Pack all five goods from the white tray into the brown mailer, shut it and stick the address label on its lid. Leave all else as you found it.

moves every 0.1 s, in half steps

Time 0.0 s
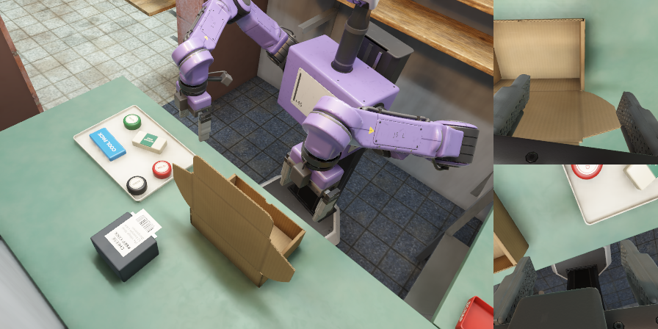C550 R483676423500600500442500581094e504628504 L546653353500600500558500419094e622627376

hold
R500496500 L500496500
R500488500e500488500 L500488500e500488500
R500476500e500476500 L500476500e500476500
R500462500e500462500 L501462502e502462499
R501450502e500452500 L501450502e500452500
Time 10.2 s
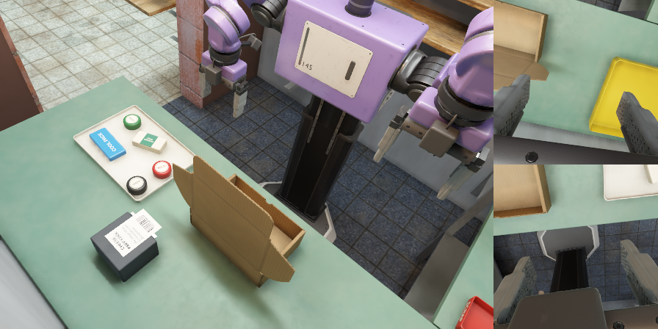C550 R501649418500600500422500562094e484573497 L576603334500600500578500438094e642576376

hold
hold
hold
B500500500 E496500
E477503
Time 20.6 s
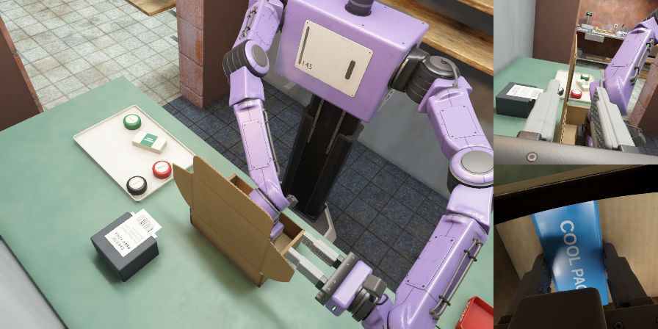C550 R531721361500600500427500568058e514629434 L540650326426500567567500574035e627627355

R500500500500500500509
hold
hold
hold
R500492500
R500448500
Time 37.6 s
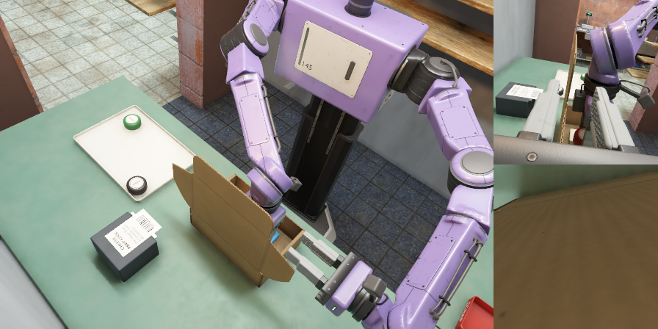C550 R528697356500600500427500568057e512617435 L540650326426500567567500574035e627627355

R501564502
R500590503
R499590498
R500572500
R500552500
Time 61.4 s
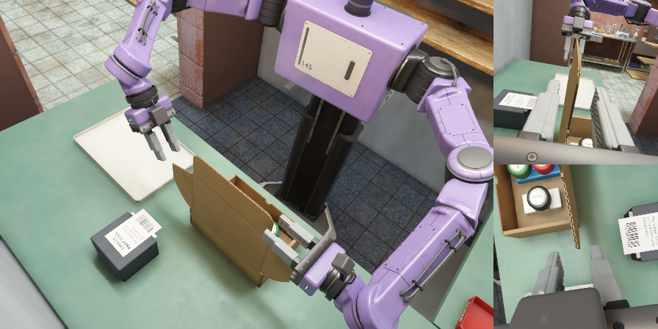C550 R472665388537586466432500427032e462615490 L528649335427500568568500573035e624625355

L480500520
L492500507500500500496
L498500501
L500500500500500500496
hold
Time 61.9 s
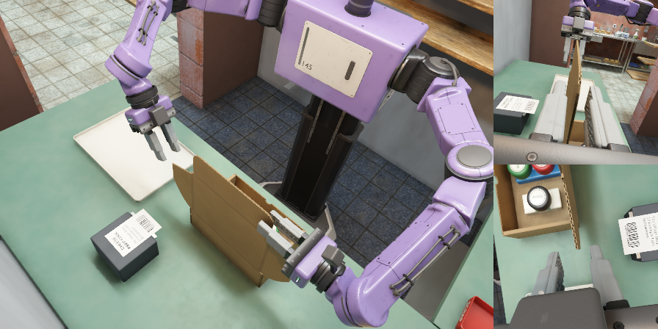C550 R472665387537586466432500427032e462615489 L526650337427500568568500573023e624624355

L500500500500500500496
hold
L502500499500500500496
hold
L500500500500500500496
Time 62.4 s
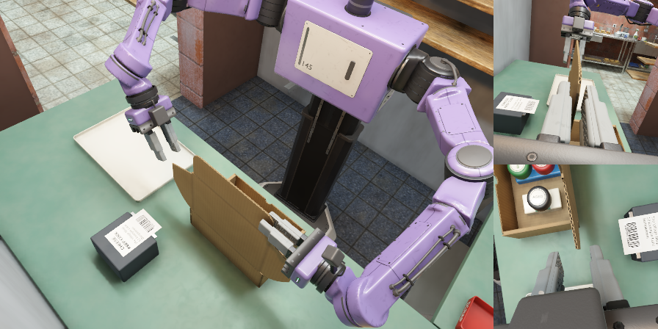C550 R472665387537586466432500427032e462615489 L526650337427500568568500573015e624624355

L500500500
L500500500500500500497
hold
L500500500500500500497
hold
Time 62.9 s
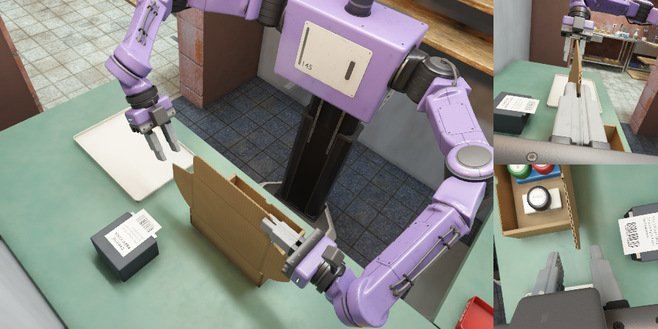C550 R472665387537586466432500427032e462615490 L526650337427500568568500573002e624624355

hold
hold
L504500505491500508500
L510500512477500522500
L516502518460500537500
L520506520452500546500
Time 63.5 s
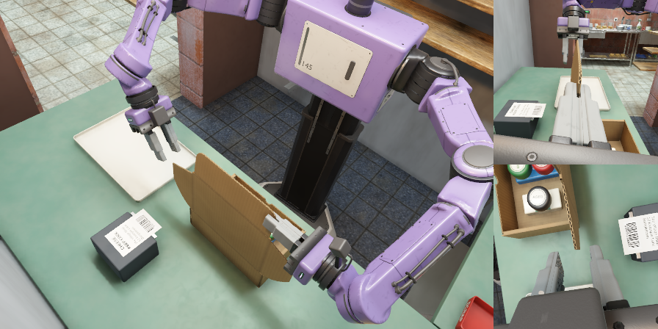C550 R472665387537586466432500427032e462615489 L528650339427500568567519572002e626623355

L520508520449500549500
L518512518449500549500
L517514517449500549500
L516518515449500549506
L516520515448500550500
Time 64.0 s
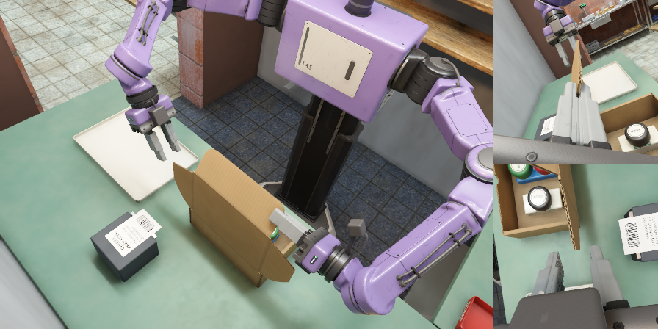C550 R472665388537586466432500427032e463615489 L531652343427501568553564556002e633624355

Re500500500 L515522514448500550500e523522502
L513526512448502550500
L512526511449502549500
L509528508449502549500
L508530506449500549500
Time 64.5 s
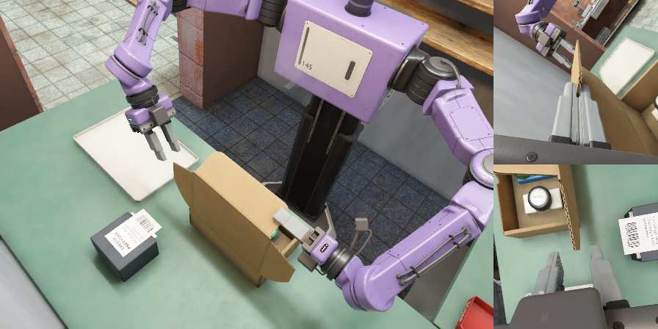C550 R472665388537586466432500427032e462615489 L534657346427500568525593526002e637628355

L505532503449500549500
L504532502449500549500
L502532499450500546500
L500532497450500546500
L499528496459500538500
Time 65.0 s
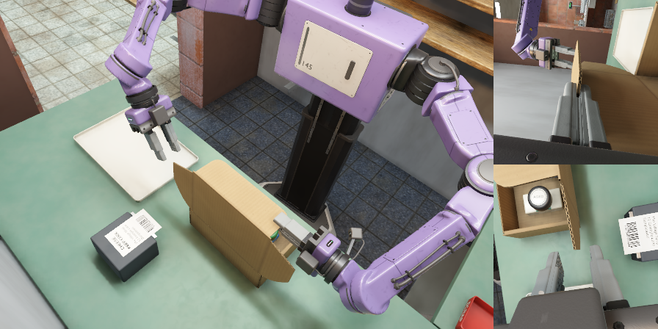C550 R472665388537586466432500427032e462615490 L534663347427500568491599490002e637632356

L499518496474500525500
L500504497498500501500
L502490499521500479500
L503480500540500461500
L502474499550500454500
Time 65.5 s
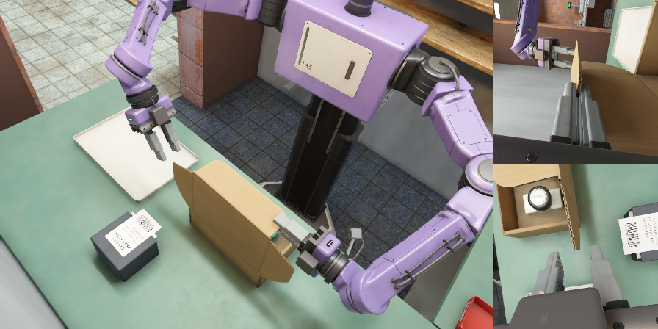C550 R472665388537586466432500427032e462615490 L534662347427500568497600496002e637632356

L500476497544500459500
L500486497529500475500
hold
hold
hold
L502502499500500500540
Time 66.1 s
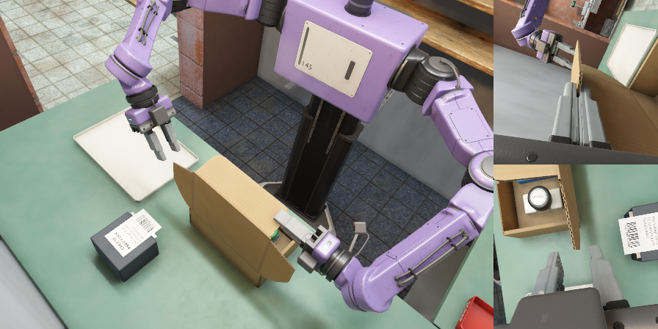C550 R472665388537586466432500427032e462615489 L534660347427500568512599513002e637630356

L500502497500500500540
L500500497500500500540
L500498500500502500537
hold
hold
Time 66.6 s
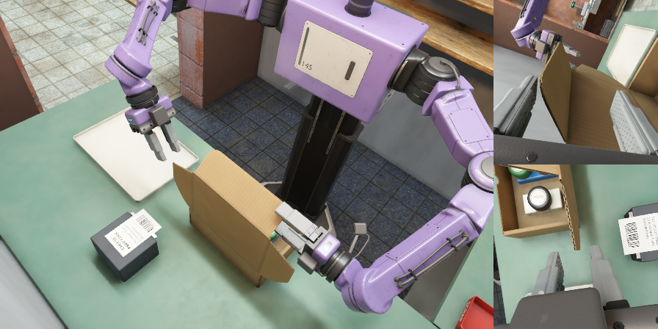C550 R472665387537586466432500427032e462615489 L534660346427500569512598512080e637630356

L505500496
L529500472
L554500449498500501500
L558498442480510507500
L548498451461522513496
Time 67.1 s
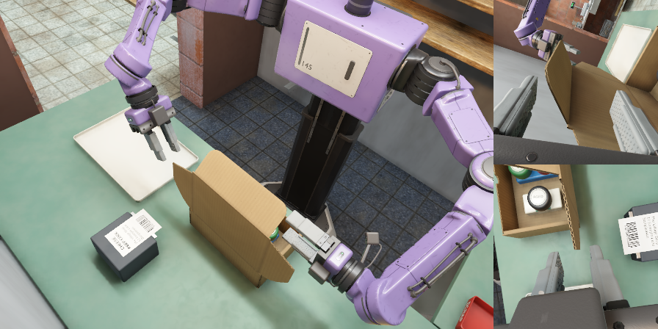C550 R472665387537586466432500427032e462615489 L541660340428501569511599510080e638630356

L531496463443532517500
L524498466438534519500
L522498468436534521496
L524498466436534521500
L522500468436536521496
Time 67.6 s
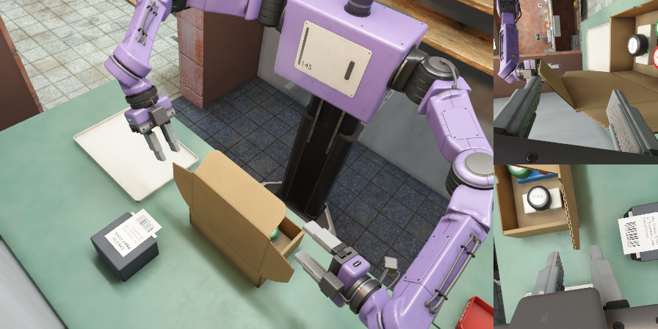C550 R472665388537586466432500427032e462615490 L547659332443524579495594467072e627628355

L518502469435536519500
L512506471436536518496
L508508472436534518500
L502510475438534519496
L499512474436534521500e501474502
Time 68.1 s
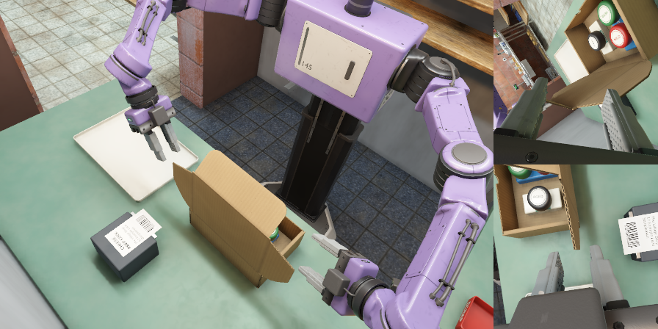C550 R472665387537586466432500427032e462615490 L550660326458554573470568433060e619623356

L495514478436534521496e514478498
L490516479436534521500
L486516480438534519496
L483516480436534518500
L483516480435534519496
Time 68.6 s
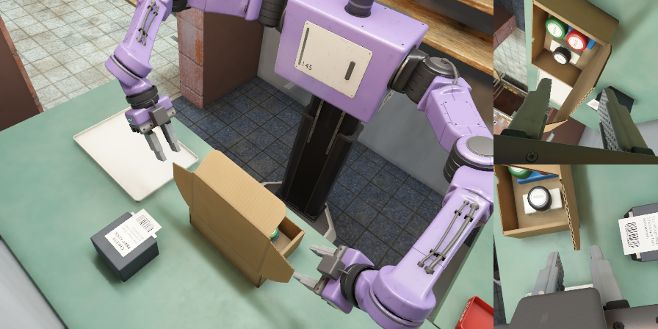C550 R472665387537586466432500427032e463616489 L548664322464577553444528422052e623618356

L483516480439532518500
L488510486456524514496
hold
L497500497493504504496
hold
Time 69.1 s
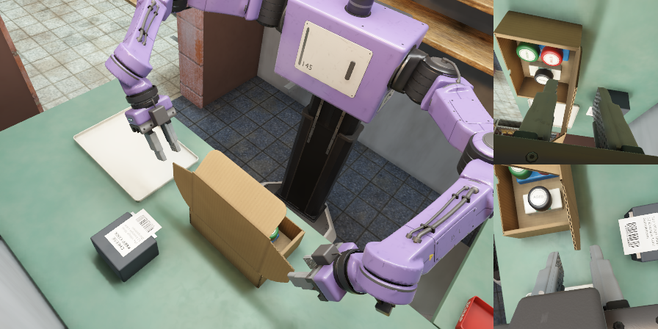C550 R472665387537586466432500427032e462616489 L545666319464587535431500427040e628616356

L502500499500500500496
hold
R502502499 L501502502500500500496
R507516496498502501500 L492516507498500501500
R513536491 L485532513497500503500
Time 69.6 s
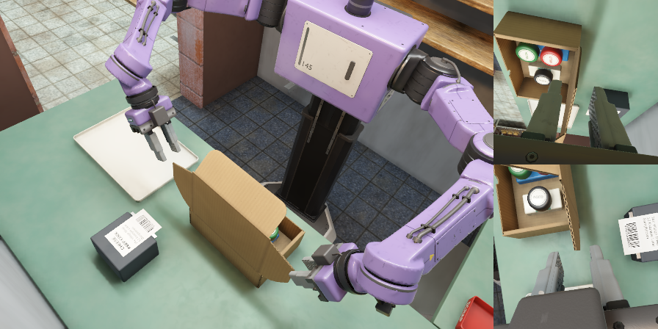C550 R472665387537586466432500427032e462616489 L545666319464587534431500427032e628616356

R520550486497502503500 L480546517
R520554483 L479548518497500503500
R521550482 L479548518
R518546482498500501496 L480544517498500501496
R514532488 L488530513
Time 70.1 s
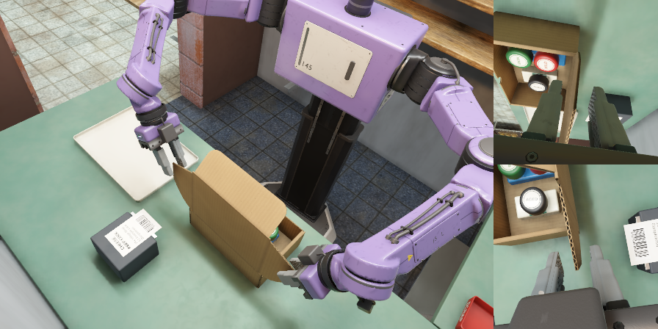C550 R477676384535586464431498427027e463619487 L541676323462587533431498428027e628619355

R506518495500500500496 L495516507500500500496
hold
R500500500500500500496 L500500500500500500496
hold
R500500500500500500496 L500500500500500500496
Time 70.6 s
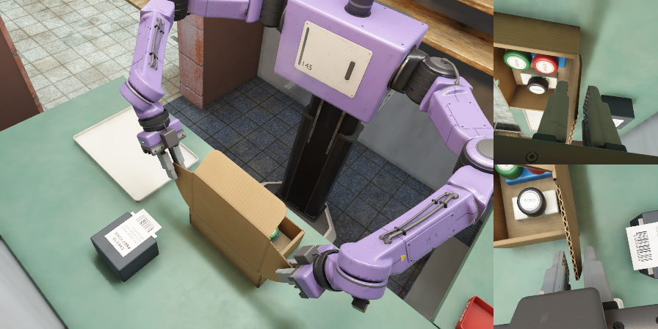C550 R477678383535586464431498427019e463620486 L540678324463587533431498428019e627620355

hold
R500500500500500500496 L500500500500500500496
Le503506500
R500498500500500500497e500502503 L500498500500500500497
Re500504503
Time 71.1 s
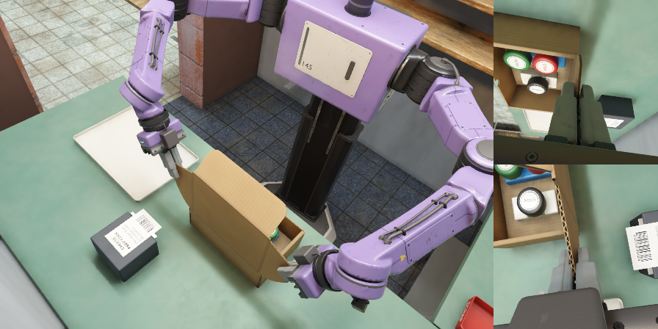C550 R477678383535586464431498427007e463619486 L540678324463587533431498428007e628620355

R500498500500500500497 L500500500500500500497
hold
R503498500500504500500 L501500502500498500500
R508498506500520500500 L507500508501482502500
R516500513500538500500 L513500515501462502500
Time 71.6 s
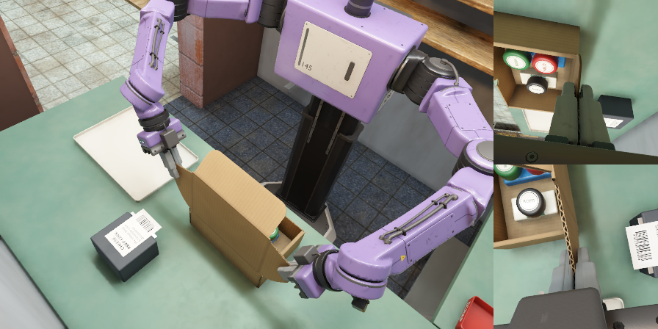C550 R477678383534586463429498429006e463620487 L540678324462587532433498426006e629621355

R523500517500554500500e492478543 L517500523501444502500
R528500518499560498500 L518500527501438502500
R530500514499562498500 L513500528501436502500
R529500509499564498500 L509500529501438502500e566486515
R531498508499564498500 L506500532501438502500
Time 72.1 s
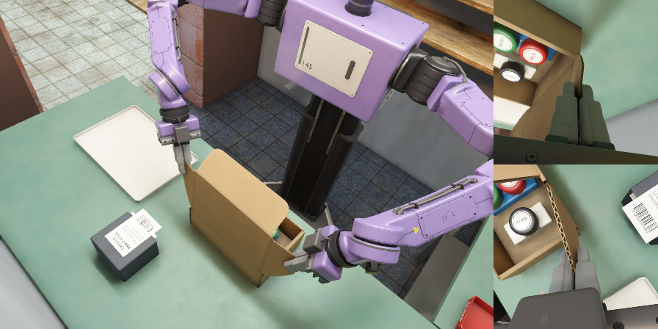C550 R482678387517586452407498464006e462614494 L543678329451586513470498405006e645616357

R534498505500564500500 L503498534501438502500
R534498503500562500500 L499498533501438502500
R531498500500562500500e518456466 L496498532501438502500
R531498497499562498500e522460455 L495500531501438502500
R532498494499564498500e525462447 L493500532501438502500e494470505
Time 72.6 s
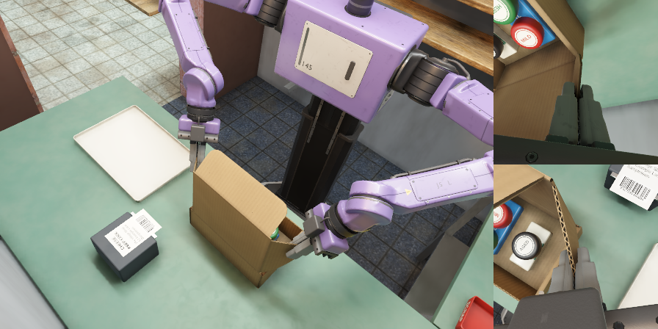C550 R488678387494586449400499510006e465604490 L544678335449586491515498401006e651611360

R530498492499564498500e532460436 L491500529501438502500e480470501
R529498488498564501500e538462431 L489500528501436502500e467468499
R528498487498562501500 L487500527501436502500e453466498
R527498482498562501500 L485500526500436500500
R524498482500562500500 L481500524500438500500
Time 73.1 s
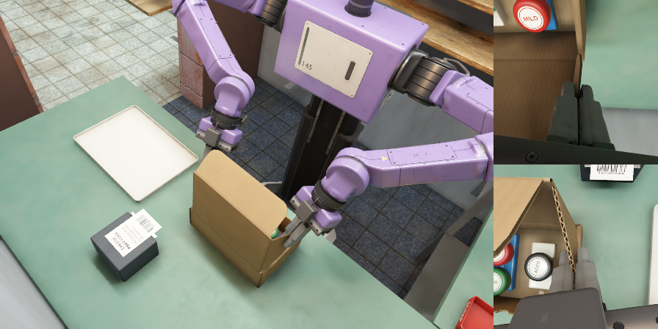C550 R495679385473586456415500553006e473597476 L541678341457585470557500418006e644605360

R523500480498562501500 L481500521500440500500
R523506493491544508500 L491506521492456509500
R524512506480524517500e538482462 L505514522483476517500
R523520520474506525500 L518522524474494525500
R524524525471500528500 L522526523471502528500
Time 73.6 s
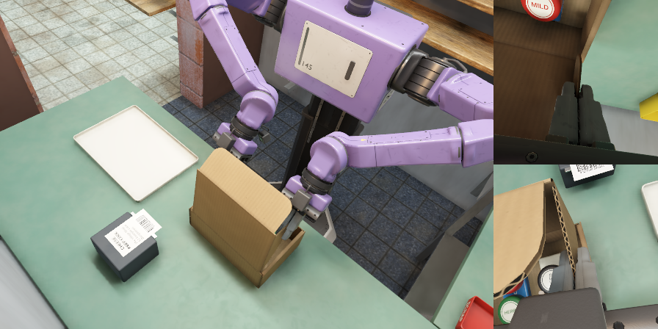C550 R499680385455579459434501575006e483591465 L541680346461579453578501438006e637600360

R522528523469498529500 L521530521471502528500
R521530521471498528500 L520532520470502526500
R518532521471498528500e539520448 L518534518470502526500
R518532518472498526500e522544449 L517534517470502526500
R520530514475496524500e477592467 L513532512473502523500
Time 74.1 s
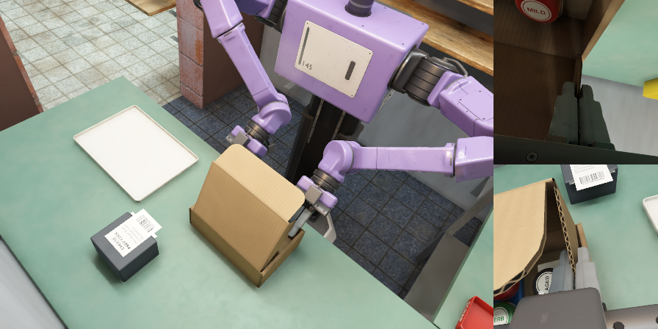C550 R503686389441557443432503573006e490593455 L545686350446557438577503436006e641611358

R515524511480498520500e429640497 L509528511479502518500
R509520508485498516500e415658520 L505524506482502516500
R502520509485500516500e431662530 L505522506483500514500
R502524509482500518500e452666536 L507530508480500517500e434500493
R505530509477500522500e470668539 L511534507477500520500e384472497
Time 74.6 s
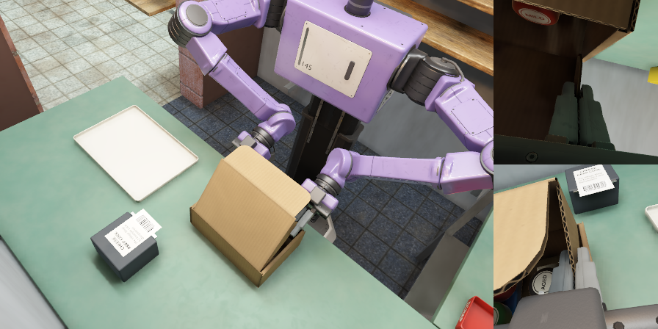C550 R506691392435540435431503572006e478624457 L547691353439540432576504435006e640620356

R504524507482500518500e486626533 L508526503479502515500e382460501
Re496568520 L503516500e426480503
hold
hold
hold
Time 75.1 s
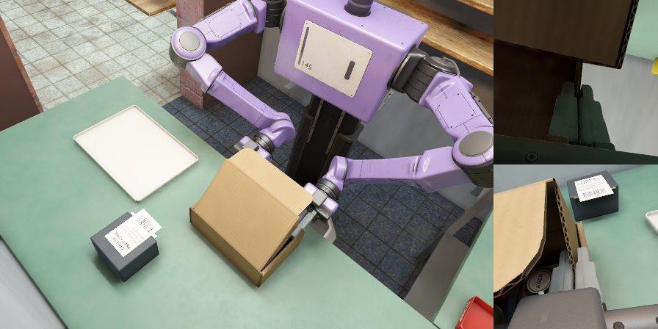C550 R506694393432529433430504572006e476640461 L548694354436530429575504434006e625614356

hold
hold
R500498500500500500519
hold
hold
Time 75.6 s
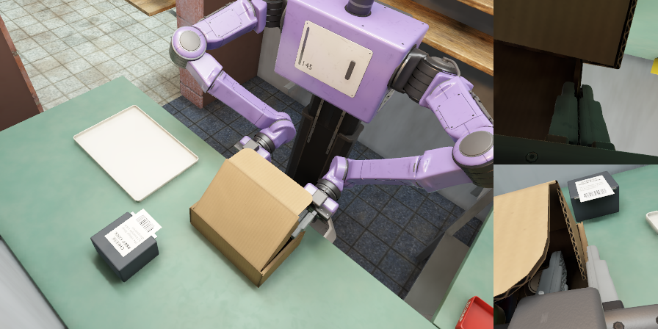C550 R507694393432529432430504572025e476640461 L548694354436530429575504434006e625614356

hold
R500502500
R510502512e499522508
R525500526e500546518
R537498540e499566530
R542496546503498500500e503572534
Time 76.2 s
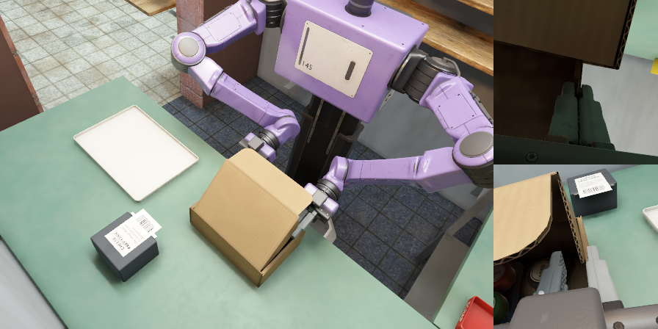C550 R511694397432530433430504572025e476645464 L548694354436530429575504434006e625614356

R531492542521490500500e491542539
R517486535547478502500e475484532
R505478530566468504500
R501476528576462503500
R501474528579462503500e466388516
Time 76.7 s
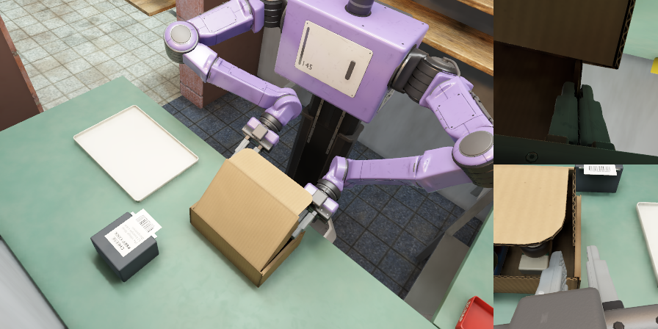C550 R514691404442550436420482558025e471642470 L548694354436530429575504434006e625614356

R501472528581462502535e474400519
R501466528580462505500e485414516 Le500502500
R501456526579460506500e492428512 Le500502500
R507426515573454514500e500424500
R514394501562446520500e512416490
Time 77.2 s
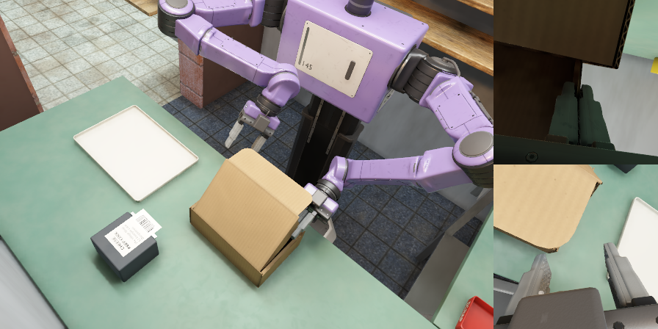C550 R514680409455580460411454509060e467624473 L548694354436530429575504434006e625615356

R534386466551440525500e529426460
R554404428539438524500e548446433
R571438389531442521500e566482404
R581464367524446516500e575512397
R585482356520448514500e583532397
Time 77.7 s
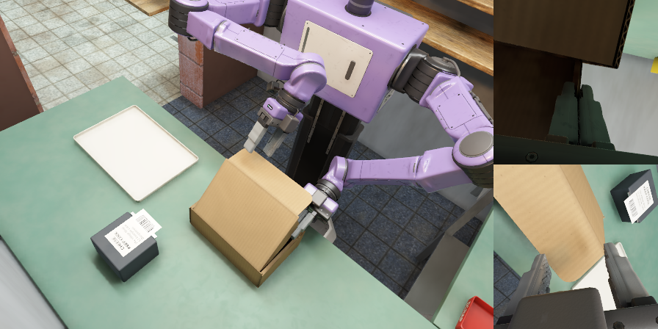C550 R527664392459583463426446460060e477615459 L548694353436530429575504434006e625615356

R585488356519450513500e591540403
R572508381515458511500
R553528415509470508500
R531534453
R511524480 L497502500500500500519
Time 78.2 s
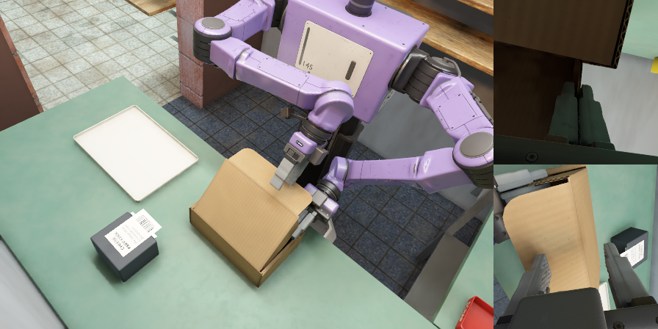C550 R539667372462584462442446439060e493622444 L548694353436530429575504434011e625615356

hold
hold
hold
L503500500
L513502512
